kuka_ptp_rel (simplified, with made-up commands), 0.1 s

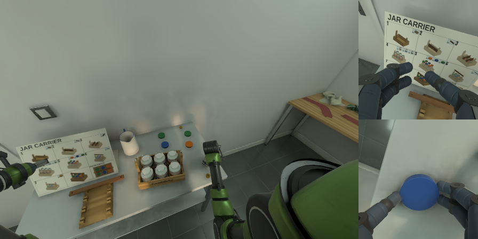R joints 17 2 107 -24 -77 -136, 506 -384 18, 7 4 -100, -50 87 0, 51, tips 0 -33 145, 12 35 146, -12 34 147. L joints 37 20 130 58 -106 89, 562 418 330, 74 20 -64, 26 -97 0, 18, tips 0 18 145, 12 -17 147, -12 -17 147. Torso joints 634. Base. Head -20 41. Camera 113 -28 808, 71 -26 -66, -34 -94 0

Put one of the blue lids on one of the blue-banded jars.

R: PTP_REL {A1 -0.24, A2 0.29, A3 1.56, A4 0.13, A5 -1.55, A6 -0.67}
R: GRIP(35.8)
L: PTP_REL {A1 -0.47, A2 -1.32, A3 0.61, A4 1.38, A5 -0.31, A6 -1.45}
L: GRIP(37.2)
L: SET_thumb({thumb_x 0.0, thumb_y 8.5, thumb_z 0.0})
L: SET_index({index_x 0.0, index_y -8.5, index_z 0.0})
L: SET_middle({middle_x 0.0, middle_y -8.5, middle_z 0.0})
